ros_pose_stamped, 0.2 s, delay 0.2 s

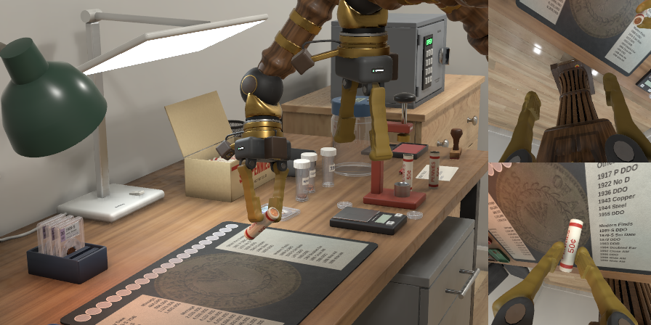R 499 -262 87, 11 36 -93, -94 -27 -22, 19. L 427 -52 244, 0 0 -100, 0 -100 0, 100. Camera 898 938 496, -28 -93 -25, -95 30 -2
right_pose: {position: {x: 0.4993, y: -0.2623, z: 0.0870}, orientation: {x: -0.796, y: 0.575, z: 0.062, w: 0.180}}
right_gripper: {position: 0.0189}
left_pose: {position: {x: 0.4273, y: -0.0524, z: 0.2442}, orientation: {x: -1.000, y: 0.000, z: 0.000, w: 0.001}}
left_gripper: {position: 0.1000}

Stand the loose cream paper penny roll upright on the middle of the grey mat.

right_pose: {position: {x: 0.5278, y: -0.2442, z: 0.0919}, orientation: {x: -0.713, y: 0.624, z: 0.159, w: 0.277}}
right_gripper: {position: 0.0093}
left_pose: {position: {x: 0.4272, y: -0.0523, z: 0.2442}, orientation: {x: -1.000, y: -0.001, z: 0.000, w: 0.001}}
